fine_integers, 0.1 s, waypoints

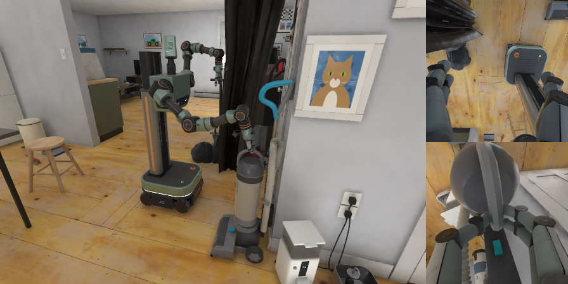R 692 -333 706, 28 19 -94, -4 98 19, 11, tips 0 -15 144, 12 14 146, -12 13 146. L 314 326 982, 0 0 -100, 0 -100 0, 126, tips 0 75 145, 12 -74 147, -12 -74 147. Camera 769 -1419 1195, -25 89 -38, 96 28 1
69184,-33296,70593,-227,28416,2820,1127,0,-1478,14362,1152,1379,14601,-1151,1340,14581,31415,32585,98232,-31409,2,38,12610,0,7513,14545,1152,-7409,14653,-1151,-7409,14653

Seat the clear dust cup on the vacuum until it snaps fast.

69707,-33143,70831,-232,28402,2812,0,0,2429,11560,1151,-2214,12403,-1151,-2120,12513,31371,32583,98176,-31410,8,13,12610,0,7513,14545,1152,-7409,14653,-1151,-7409,14653
